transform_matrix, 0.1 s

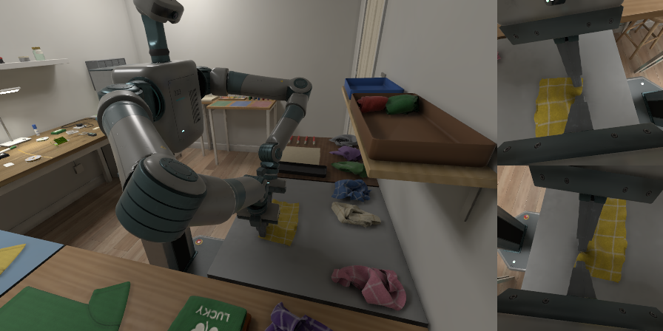R 432 -153 777, 0 35 -94, 100 0 0, 0. L 430 -100 780, 0 -42 -91, -100 0 0, 0. Camera 591 -768 1377, -27 85 -46, 96 28 -5
right matrix: 0.004 1.000 -0.001 0.432 0.938 -0.004 0.345 -0.153 0.345 -0.002 -0.938 0.777; gripper: 0.000
left matrix: 0.001 -1.000 0.005 0.430 -0.906 -0.003 -0.423 -0.100 0.423 -0.004 -0.906 0.780; gripper: 0.000

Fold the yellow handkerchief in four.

right matrix: 0.004 1.000 -0.001 0.432 0.938 -0.003 0.346 -0.153 0.346 -0.003 -0.938 0.773
left matrix: 0.002 -1.000 0.004 0.430 -0.906 -0.004 -0.423 -0.100 0.423 -0.003 -0.906 0.778
